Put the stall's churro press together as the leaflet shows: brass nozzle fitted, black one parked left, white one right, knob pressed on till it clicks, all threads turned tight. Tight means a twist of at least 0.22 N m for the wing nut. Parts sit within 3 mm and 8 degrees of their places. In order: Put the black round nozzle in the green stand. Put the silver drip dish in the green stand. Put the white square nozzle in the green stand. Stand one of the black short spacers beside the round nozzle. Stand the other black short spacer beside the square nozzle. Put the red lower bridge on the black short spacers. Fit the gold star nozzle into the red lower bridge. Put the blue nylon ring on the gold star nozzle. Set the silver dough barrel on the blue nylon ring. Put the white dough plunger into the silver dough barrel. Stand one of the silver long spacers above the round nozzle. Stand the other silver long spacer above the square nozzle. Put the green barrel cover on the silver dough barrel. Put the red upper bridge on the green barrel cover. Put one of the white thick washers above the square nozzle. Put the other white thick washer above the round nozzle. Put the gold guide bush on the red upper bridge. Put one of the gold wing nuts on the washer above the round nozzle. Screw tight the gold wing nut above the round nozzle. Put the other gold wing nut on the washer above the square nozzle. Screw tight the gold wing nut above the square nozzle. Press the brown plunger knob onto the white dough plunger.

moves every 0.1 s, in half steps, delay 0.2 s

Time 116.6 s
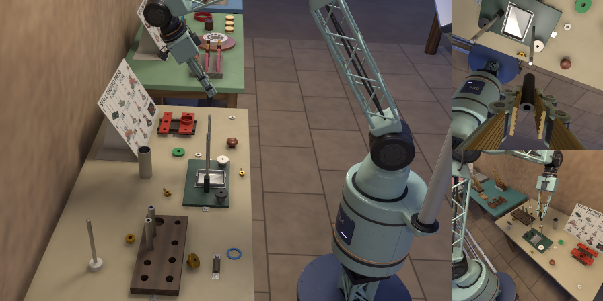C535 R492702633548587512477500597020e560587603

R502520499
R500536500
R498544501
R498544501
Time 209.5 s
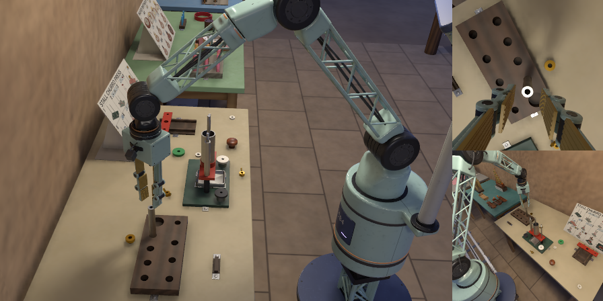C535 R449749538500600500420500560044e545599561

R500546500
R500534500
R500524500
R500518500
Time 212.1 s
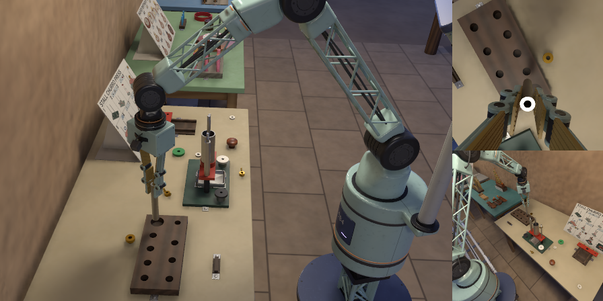C535 R452742545499600500420499560021e551594566

R536432579
R534430579
R534430579
R536430579
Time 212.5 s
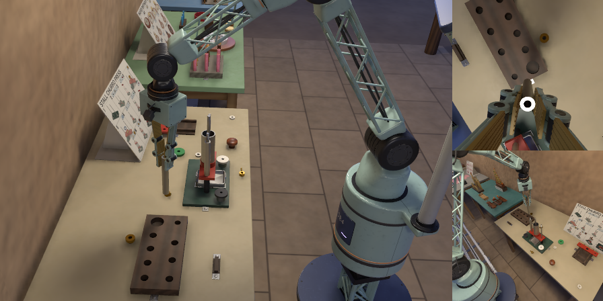C535 R459727561499600499420500560021e563585575

R536430579
R536430579
R534430579
R534430578
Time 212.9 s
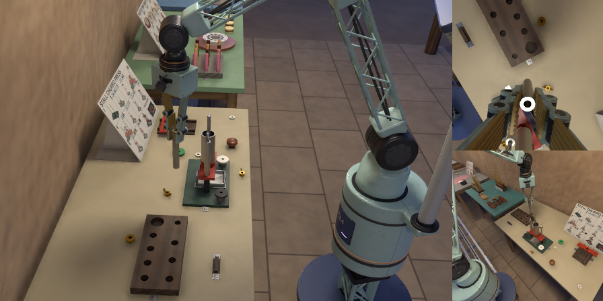C535 R468710579499600499420500560021e578576585

R534432579
R536432579
R534432579
R537432581
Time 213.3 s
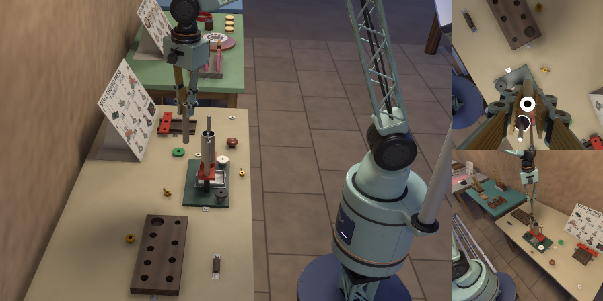C535 R474697594499600499420500560021e586573589

R535438581
R537448581
R534470579
R534492578
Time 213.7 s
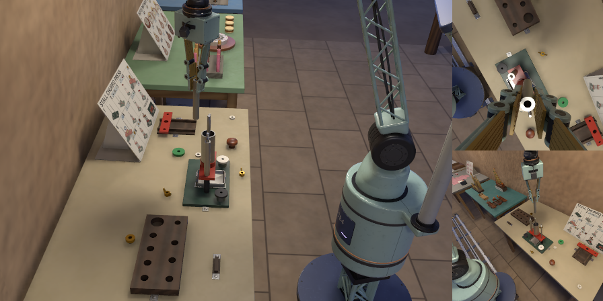C535 R482683610499600498420500560021e596569594

R530510570
R527518561
R520516546
R513512529
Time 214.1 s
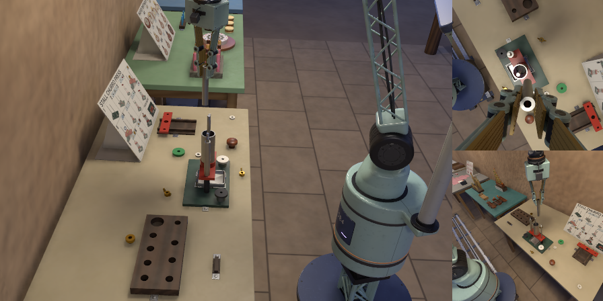C535 R489680626499600498420501560021e601568598

R507508515
R502504506
hold
hold
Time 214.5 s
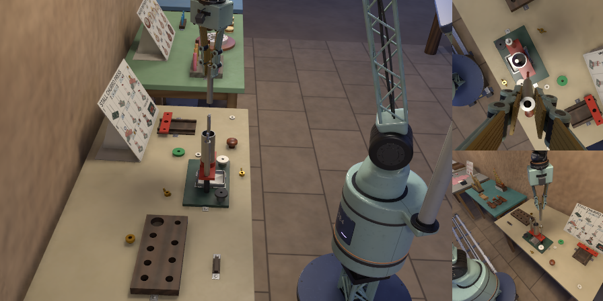C535 R492683633500600499420500560021e602568600

hold
R500508500
R500520500
R500536500
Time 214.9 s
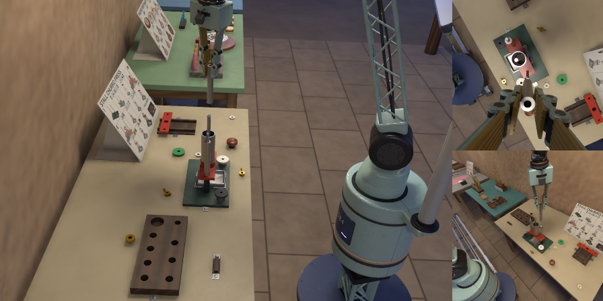C535 R492683633500600500420500560021e601568600

R500544500
R500542500
R500532500
R500520500
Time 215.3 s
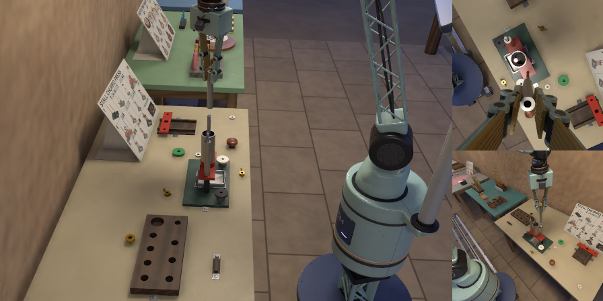C535 R492690633500600500420500560021e600569600

R500514500
R500512500
R500510500
hold
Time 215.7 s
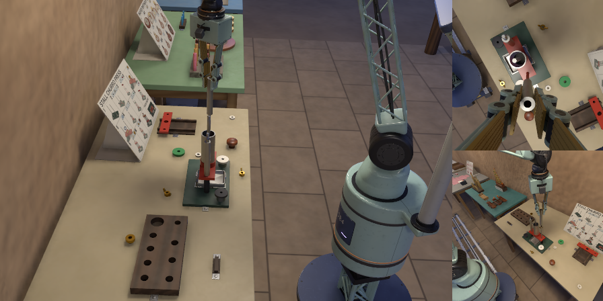C535 R492695633500600500420500560021e598569601

hold
hold
R500512500
R500528500
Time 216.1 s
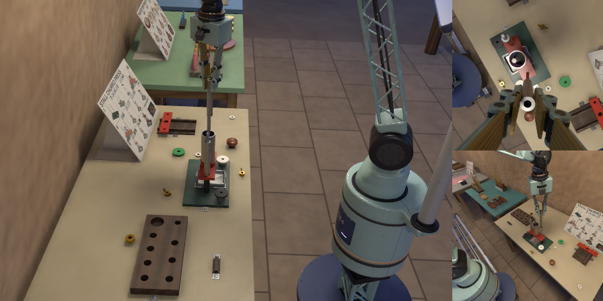C535 R492697633500600500420500560021e598569601

R500548500
R502558499
R500564500
R500564500
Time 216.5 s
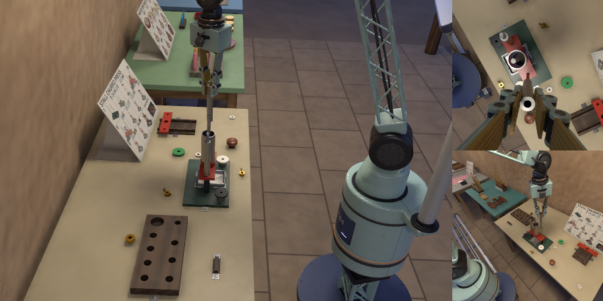C535 R492704633500600500420500560021e595570602

R500564500
R500564500
R500564500
R500564500
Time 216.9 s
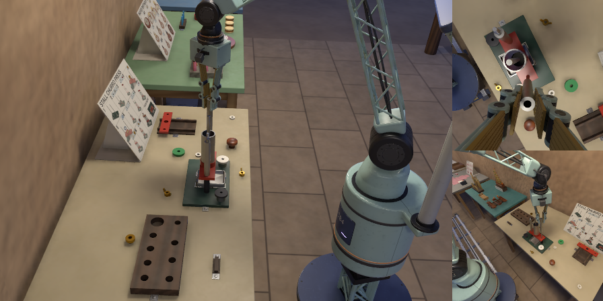C535 R492720633501600500420501560021e588573604

R502564499
R500564500
R500552500
R500544500
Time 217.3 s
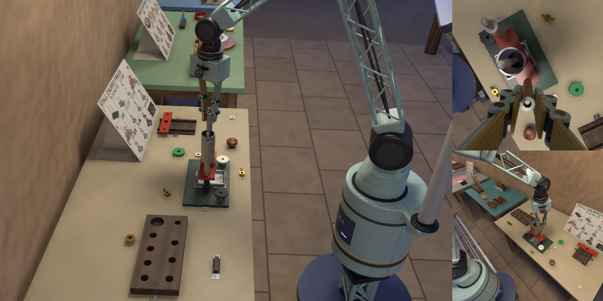C535 R492732633501600500420501560021e583575605

R502528499
R502518499
R500510500
hold
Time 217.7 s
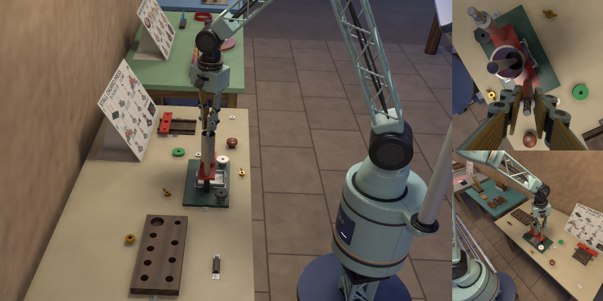C535 R492740633500600500420500560021e578578607

hold
R500502500501500502513
hold
hold
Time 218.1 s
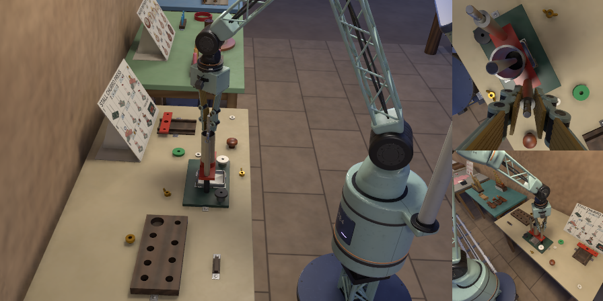C535 R492741633500600500420500560021e577578607

hold
R500492500
R500482500
R500460500
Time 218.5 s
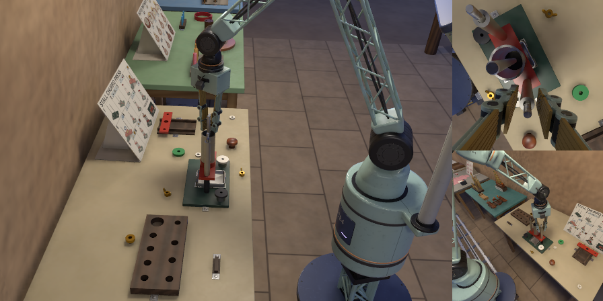C535 R492741633499600500420500560034e577578607

R500434500
R500412500
R498404501
R490412509
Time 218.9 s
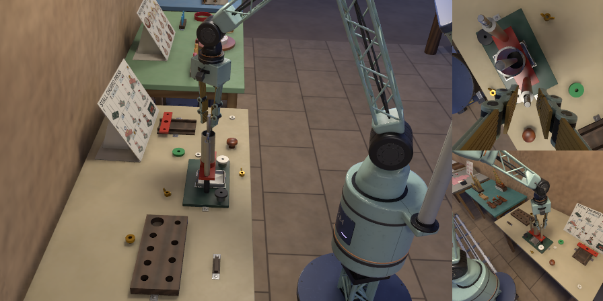C535 R492730633499600500420499560034e582576606

R478428523
R456456542499500496539
R439486560
R434514564
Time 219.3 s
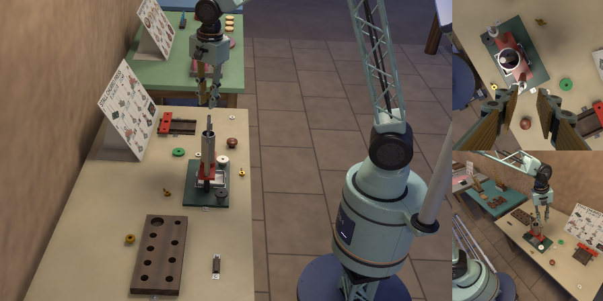C535 R489713636499600500420499560034e590572604

R446536556
R458556542
R465580536
R469596530
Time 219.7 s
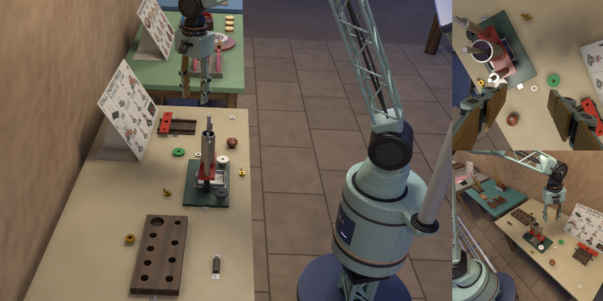C535 R477716648501600499420502560073e578579611

R471604530
R473604529
R473606529
R473606529
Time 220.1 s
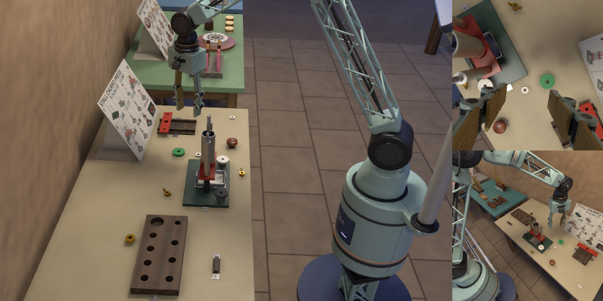C535 R470738655502600499420502560073e561589619

R471606530
R473604527
R476598526
R480586523
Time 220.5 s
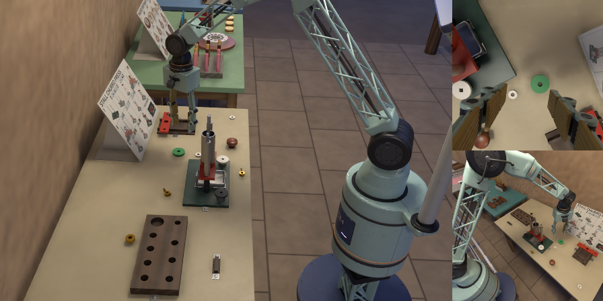C535 R465757660502600499420502560073e551598625

R482570518
R487552512
R490534509
R495518506
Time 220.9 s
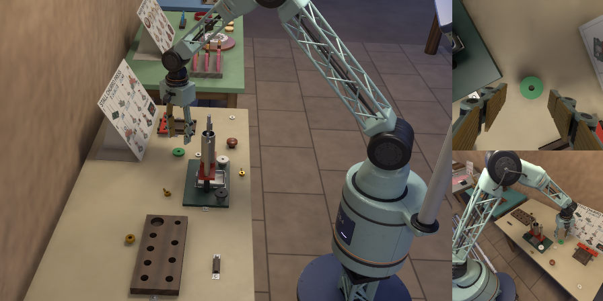C535 R461773664501600499420502560073e541608630

R499508502
hold
hold
hold
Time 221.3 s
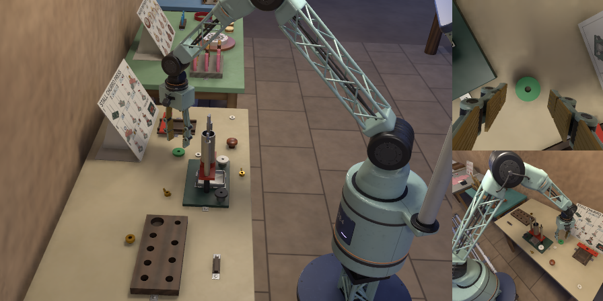C535 R460777665500600500420501560073e539611632

R500508500
R500520500
R500536500
R501546502
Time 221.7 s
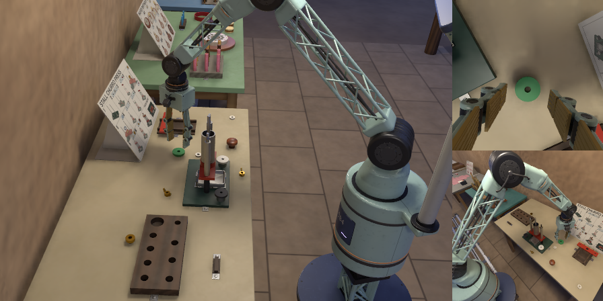C535 R460778665500600500420500560073e539611632

R501542502
R500534500
R500524500
R500518500
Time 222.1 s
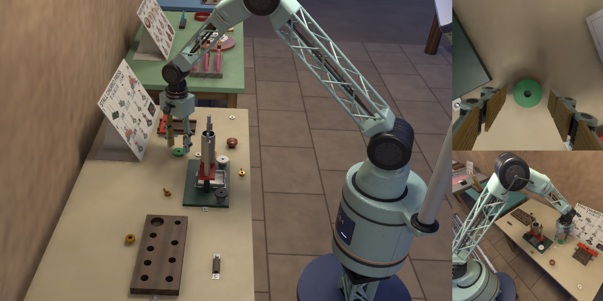C535 R460786665501600500420501560073e535616633

hold
hold
hold
R500500500500500500460
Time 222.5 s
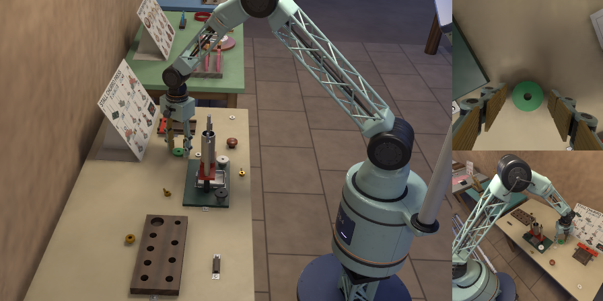C535 R460790665500600500420500560073e533618634

R500500500500500500460
R500500500500500500460
R500500500500500500460
R500500500500500500460
R500500500500500500490
